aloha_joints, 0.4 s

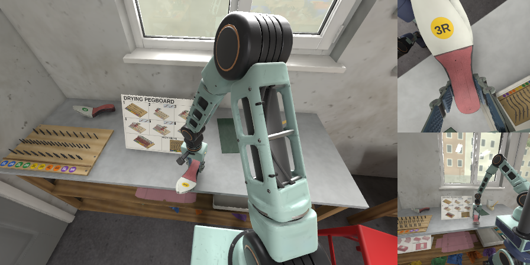R joints -19 40 13 121 -31 20 76, 390 199 59, 4 -1 -100, 31 95 1, 45. Torso joints 407. Base. Head 6 49. Camera -2 143 760, 66 7 -75, 10 -99 0
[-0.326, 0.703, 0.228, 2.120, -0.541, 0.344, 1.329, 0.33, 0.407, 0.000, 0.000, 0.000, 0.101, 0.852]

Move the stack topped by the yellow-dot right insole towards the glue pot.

[-0.027, 0.749, 0.347, 2.071, -0.703, 0.389, 0.843, 0.24, 0.407, 0.000, 0.000, 0.000, 0.098, 0.850]
